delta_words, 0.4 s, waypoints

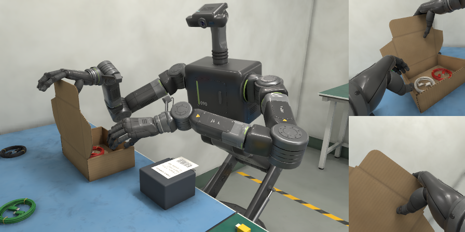R -377 219 859, -50 66 -56, -44 -75 -50, 83, tips 15 -2 125, 21 96 125, 4 95 125, -12 96 122, -28 97 106. L -173 357 818, -61 76 20, 76 50 42, 40, tips 16 -20 124, 21 -75 125, 4 -75 125, -12 -76 122, -28 -78 109. Base. Camera 459, 0 31 95, 100 0 0

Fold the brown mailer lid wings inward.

R right 12 down 3 away 6 tipnear 13 tipleft 11 close 1t500500500m500500500r500500500l500499501 L down 2 tipaway 0 open 5t499505501i500499501m500500500r500500500l501500500 B500500500
